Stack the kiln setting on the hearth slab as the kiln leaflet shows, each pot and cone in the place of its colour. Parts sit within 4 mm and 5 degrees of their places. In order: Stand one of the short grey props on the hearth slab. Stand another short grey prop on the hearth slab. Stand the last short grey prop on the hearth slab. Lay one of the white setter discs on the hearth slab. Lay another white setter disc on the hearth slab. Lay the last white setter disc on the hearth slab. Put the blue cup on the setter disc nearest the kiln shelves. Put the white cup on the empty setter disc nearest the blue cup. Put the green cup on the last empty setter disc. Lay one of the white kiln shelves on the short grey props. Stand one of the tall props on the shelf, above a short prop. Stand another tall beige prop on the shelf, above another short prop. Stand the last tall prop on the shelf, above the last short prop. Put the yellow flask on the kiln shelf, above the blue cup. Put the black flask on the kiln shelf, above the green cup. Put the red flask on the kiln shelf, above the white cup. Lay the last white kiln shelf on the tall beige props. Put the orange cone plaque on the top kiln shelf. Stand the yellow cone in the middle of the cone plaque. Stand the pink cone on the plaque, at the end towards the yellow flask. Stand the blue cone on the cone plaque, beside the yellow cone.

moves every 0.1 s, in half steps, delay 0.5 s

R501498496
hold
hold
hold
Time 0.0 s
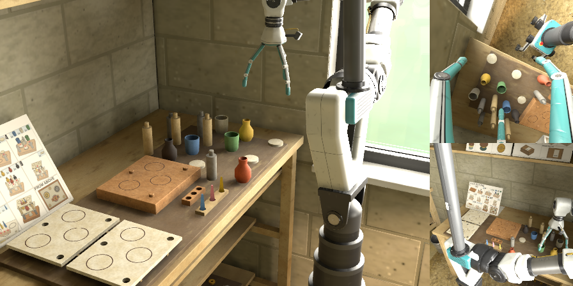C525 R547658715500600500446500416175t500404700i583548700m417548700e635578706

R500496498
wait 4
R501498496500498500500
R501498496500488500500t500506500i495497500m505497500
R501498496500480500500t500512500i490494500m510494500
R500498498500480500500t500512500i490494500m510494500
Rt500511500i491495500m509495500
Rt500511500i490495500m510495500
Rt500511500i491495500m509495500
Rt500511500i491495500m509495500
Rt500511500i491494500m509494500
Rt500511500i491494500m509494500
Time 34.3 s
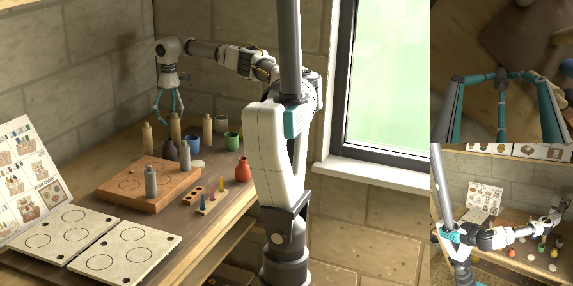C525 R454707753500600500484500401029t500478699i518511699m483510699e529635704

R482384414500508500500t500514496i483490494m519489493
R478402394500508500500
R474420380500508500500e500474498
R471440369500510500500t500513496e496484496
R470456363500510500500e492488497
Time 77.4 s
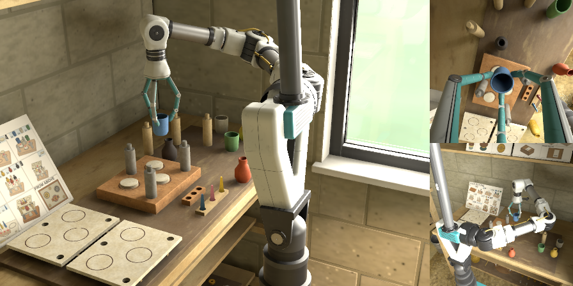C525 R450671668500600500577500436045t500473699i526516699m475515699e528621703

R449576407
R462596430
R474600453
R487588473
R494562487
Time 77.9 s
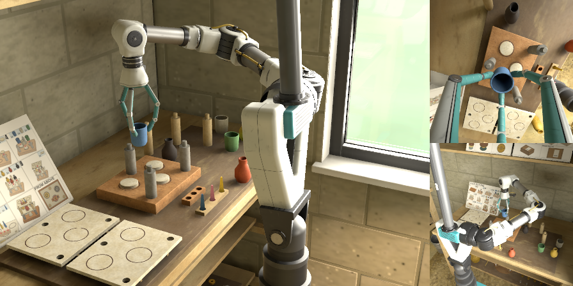C525 R436673644500600500577500436045t500473699i526516699m475515699e508617693

R499534494
hold
hold
hold
hold
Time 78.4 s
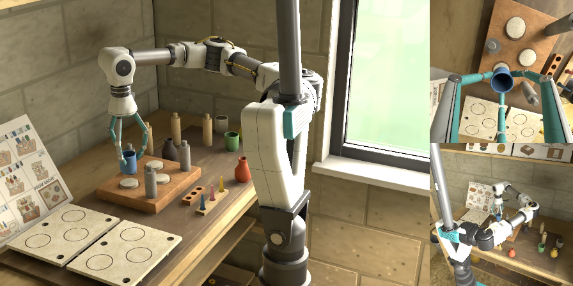C525 R430691635500600500577500436045t500472699i526515699m475515699e500625689

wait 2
R500508498
R500518498500500498500
R500524498
R500522498
R500514498
hold
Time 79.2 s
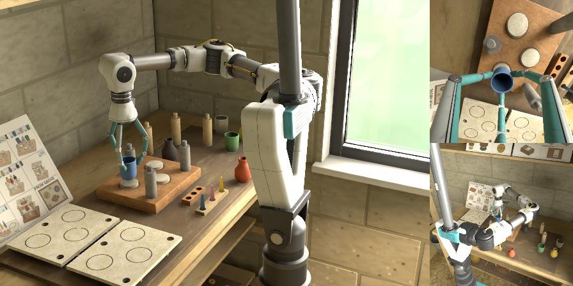C525 R430693635500600500577500436045t500472699i526515699m475515699e501626689

hold
hold
Rt500505499i493495498m507496498
Rt500499500i500500501m500500501
Ri501500500m499500500
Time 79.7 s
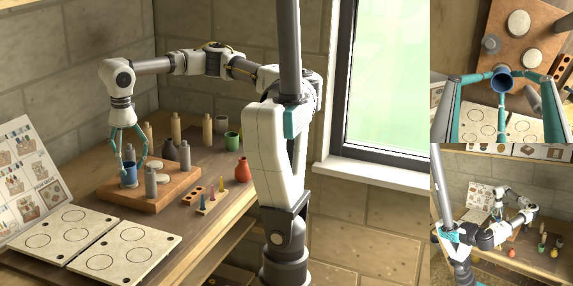C525 R430697635501600500577499436045t500472699i526515699m475515699e500628689

Rt500499500i501501500m498501500
Rt500498500i501501500
Rt500497500i502501500m498501500
Rt500492500i506503500m494503500
Rt500493500i505502500
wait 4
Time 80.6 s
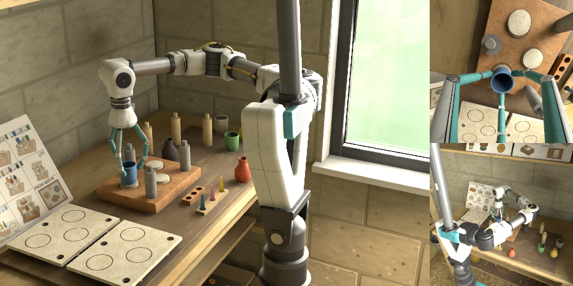C525 R430697635501600500577499436055t500467699i530518700m471517699e500629689

R502476498t500498500i501501500m498501500
R504450500
R512418513
R522398532
R540400564
R555416590
R567440611
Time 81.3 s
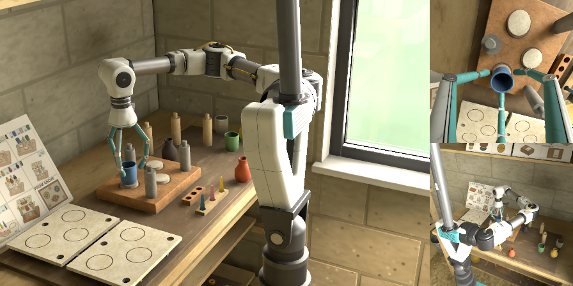C525 R430695635501600500577499436066t500461699i534520700m466520699e500627689

R572460620
R575476624e613498551
R577488626e618500547
R577496626
R577500628
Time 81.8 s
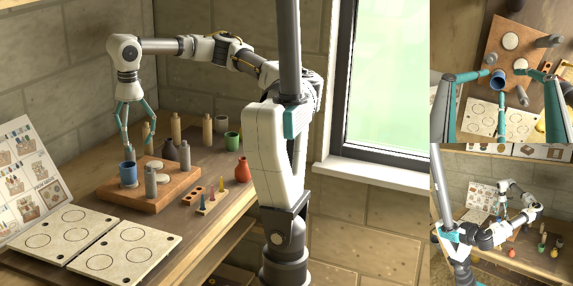C525 R438678648500600500577500436066t500460699i534520699m466520699e511621696

R577502628
R577502628
R577502626
R577502626
R577504628502500500500
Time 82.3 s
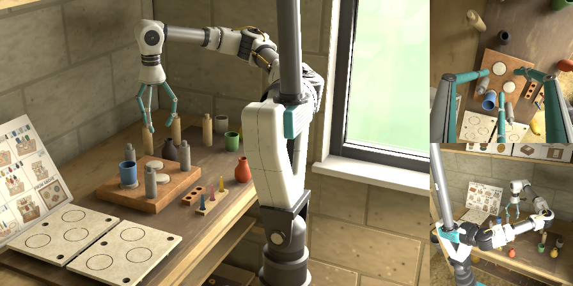C525 R452675673500600499577499436066t500460699i534520700m466520699e534621705

R577504628
R577502628
R577502628
R577502626
R577506626
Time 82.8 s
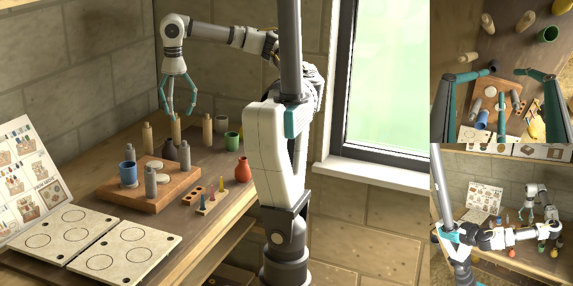C525 R467677699500600499577499436066t500460699i534520699m466520699e553623708

R577510626e546500497
R577516626
R575528624
R572540620
R565562607
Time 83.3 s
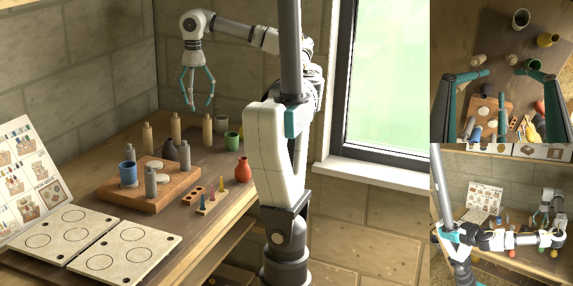C525 R482678725500600499577499436066t500460699i534520699m466520699e567625708

R557578590
R539582562
R524572535
R512546513
R504522502
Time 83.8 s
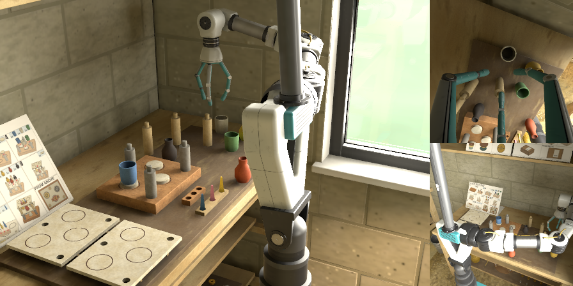C525 R497684750500600499577499436066t500460699i534520699m466520699e573626707

hold
hold
hold
hold
hold
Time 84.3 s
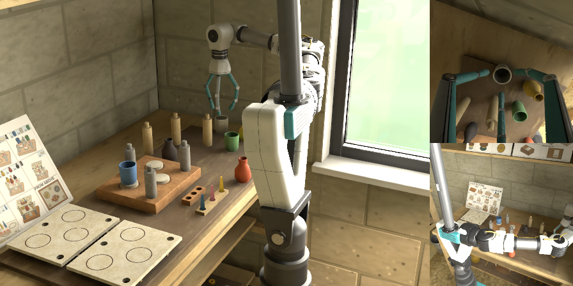C525 R502697758501600499577499436066t500460699i534520700m466520699e575629707

R501512494502500502500
R503526492
R505542491
R503548494
R502542496
R502532498t500502500i498499500m502499500
R502518498t500505500i496497500m504498500
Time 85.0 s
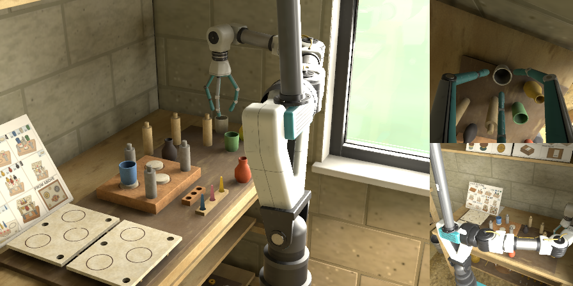C525 R502699758500600500577500436066t500460699i534520700m466520699e576630707

R502510498
Rt500505500i496497500m504498500
Rt500504500i495498500m504498500
Rt500504500i495498500m504498500
Rt500504500i495498500m504497500
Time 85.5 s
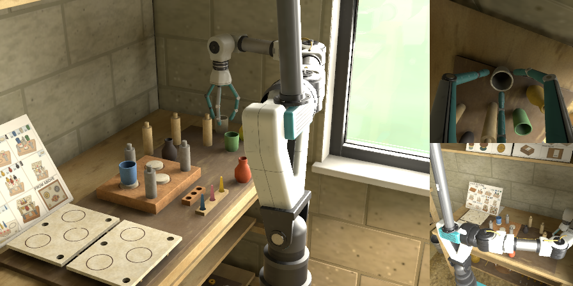C525 R502707758500600500577500436062t500463699i532519700m467519699e577632706

Rt500504500i496497500m504497500
Rt500499500i500499500m499500500
Rt500503499i494496498m505497499
R500496496t500508498i488493496m510494497
Rt500512497i485492495m514492496
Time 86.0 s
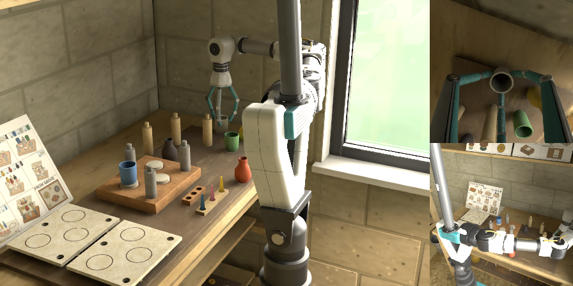C525 R502708758500600501577500436048t500470699i526515700m473516699e577632706

Ri486492496
R500494496
hold
hold
R499474494
R499448492
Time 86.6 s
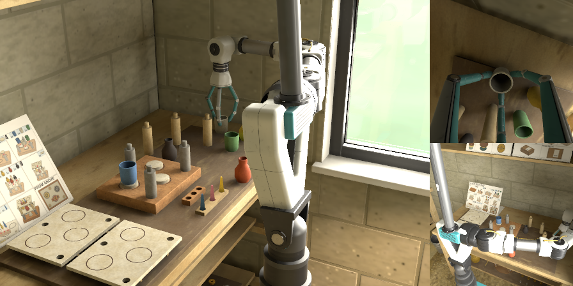C525 R502708758500600501577500436046t500471699i525515699m474515699e577632706

R496412486500498500500
R493386477500494500500
R487372461500490500500e494470501
R479370442500488500500
R471380423500486500500
R463394404500484500500
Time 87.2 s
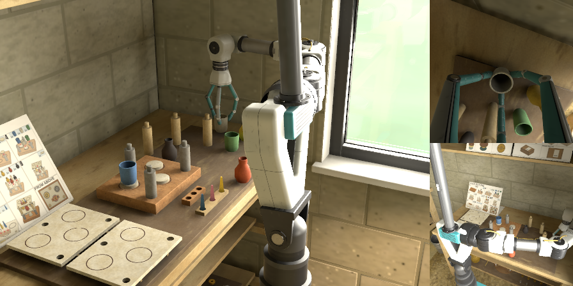C525 R502704757500600501577501436045t500471699i525515699m474515699e577631706

R455414388500484498500
R451432377500484498500
R448452367500486498500
R446468363498484500500
R446480361498484500500
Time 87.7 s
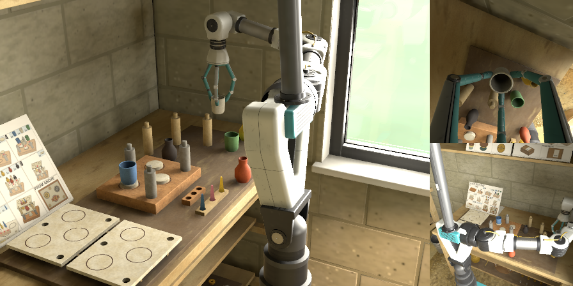C525 R498681748499600501581501442045t500471699i525515699m474515699e576625706

R445488359498484500500e460490505
R443492360498486500500
R443492360498486500500
R443492360498486500500
R443492360498484500500
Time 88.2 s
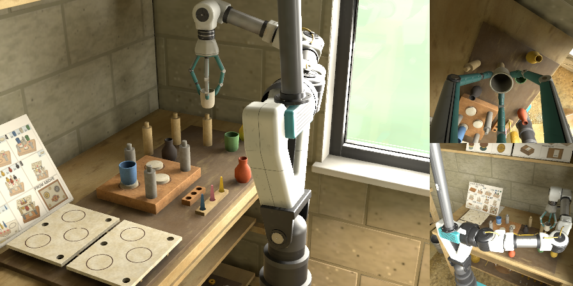C525 R488670724500600501587501451045t500471699i525515699m474515699e571624707

R443494360500484500500i487491497m514493497e421490499
R445494359500484500500e417486496
R445498359500484500500e412484492
R445500359498484500500
R445512359498484500500
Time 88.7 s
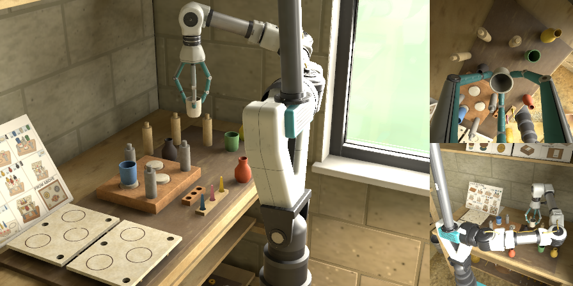C525 R477669697500600501592501460045t500471699i525515699m474515699e559622708

R444524364498486500500
R449544371500486500500t500510498i486491496m512492496
R452564381500486500500
R462586402500486500500
R471602425498486500500e450538484
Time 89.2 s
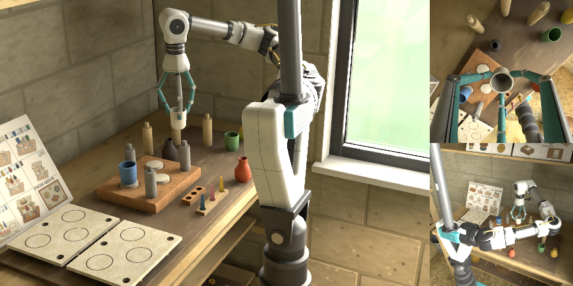C525 R465669670500600501595501470045t500471699i525514700m475515699e540619706

R482598452e475538493
R491580473e492534499
R498552486
hold
hold
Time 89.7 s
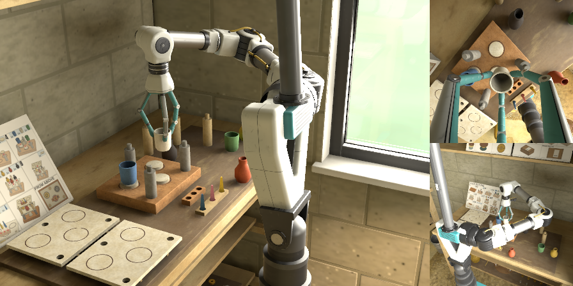C525 R455680646500600501598500480045t500471699i525514699m475515699e522623701

hold
hold
hold
hold
Ri485492496m511492497
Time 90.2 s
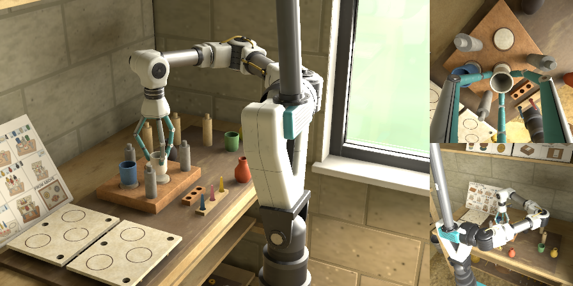C525 R454693642500600500599500483045t500471699i525514699m475515699e520627700

hold
R502498500
hold
hold
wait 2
R502506498
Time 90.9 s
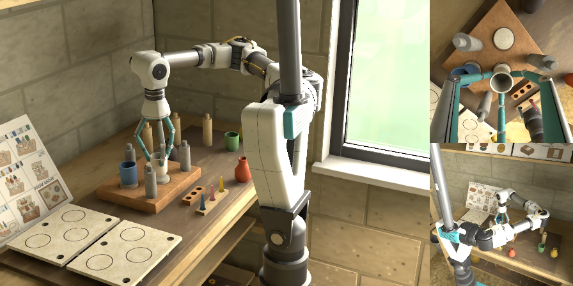C525 R454693642500600500599500483045t500471699i525515699m475514699e520627700

R502516498
R502522500
R502520498i487491496m513493496
R502512498
hold
hold
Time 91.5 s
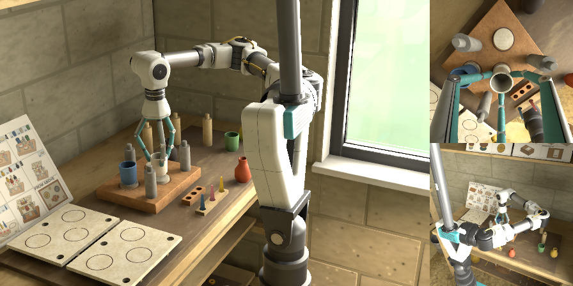C525 R454694642500600500599500483045t500471699i525515699m475514699e520627701

hold
hold
Rt500507499i489494497m509494498
Rt500503499i496498499m503498499
Rt500499500i501500500m499500500
Rt500499500i501501500m499501500
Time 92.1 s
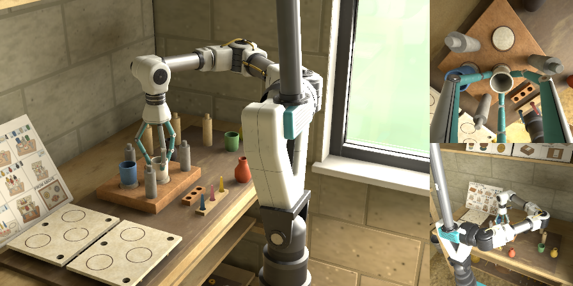C525 R454697642500600500599500483048t500470699i526515700m474515699e521629701

Rt500498500i502501500m499501500
Rt500498500i502501500m498501500
Rt500494500i506503500m495503500
Ri506503500m495503500
Rt500496501
Rm498501501
R500498498t500499500
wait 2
R502478498t500499500i501501500m499501500
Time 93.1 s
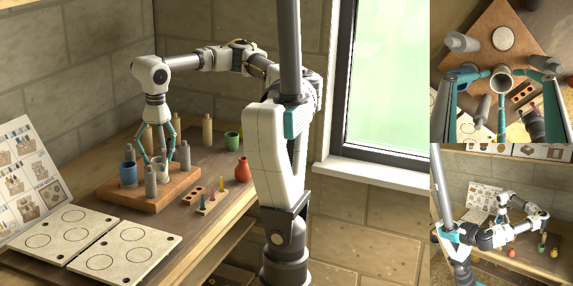C525 R454697642500600500599500483063t500462700i533519700m467519700e521629701

R504454500
R511422511502496500500
R523406525500492500500
R542410551500486500500
R563428577500482498500
R578456596500480498500
R585476607500478498500
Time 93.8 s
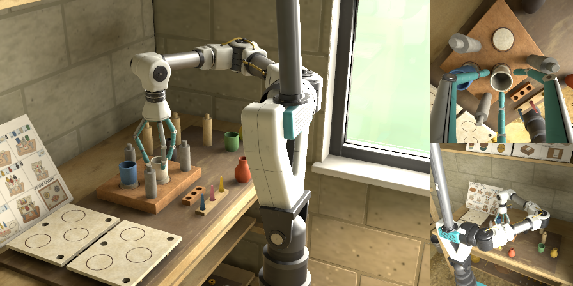C525 R454692643500600500599500483065t500461699i534520699m466520700e521627701

R587494609500478500500e642506524
R587506609502478500500
R587514609502478500500
R587520609502478500500
R585522609502478500500
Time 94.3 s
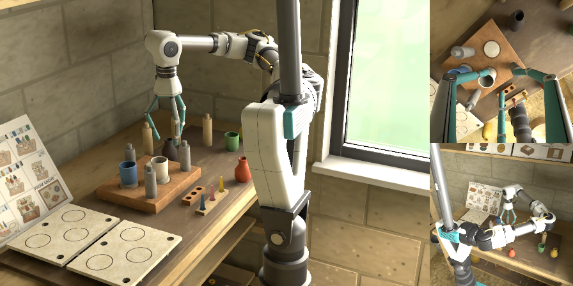C525 R466680658500600500600500494065t500461699i534520699m466520700e538623706

R587522609502478500500
R587524609502478500500
R587526609500478500500
R585530607500478500500
R585532605500478500500
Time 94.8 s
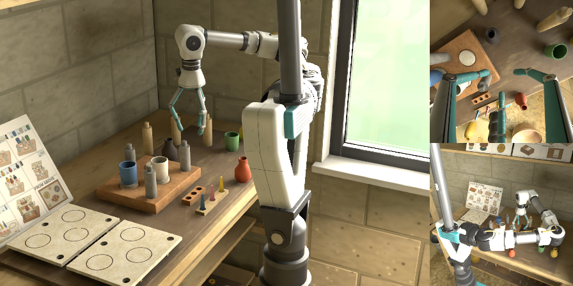C525 R483682680499600500600501510065t500461699i534520699m466520700e566626708

R580538601502478500500
R575544594502480500500
R559546574502484500500
R540544550
R521532526502494500500
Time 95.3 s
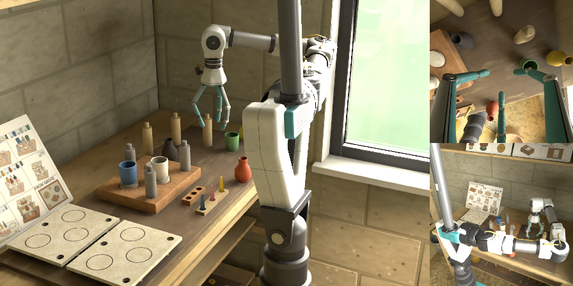C525 R499688702499600500597501525065t500461699i534520699m466520700e588629703

hold
R504504502
hold
hold
hold
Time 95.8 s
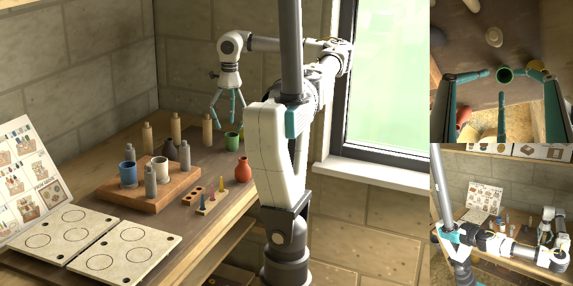C525 R510697716499600500594501534065t500461699i534520699m466520700e598629699

hold
R504510496500500498500
R505526493
R507540493
R505546493
R504540496
R502532496t500502500i498499500m503498500
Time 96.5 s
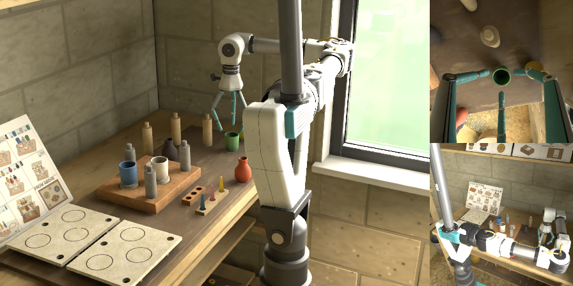C525 R511698717500600500594500535065t500461699i534520699m466520700e599629699

Rt500505500i496497500m505497500
R502510498
Rt500504500i496498500m505497500
R502500498t500504500i495498500m505497500
Rt500504500i495498500m505497499
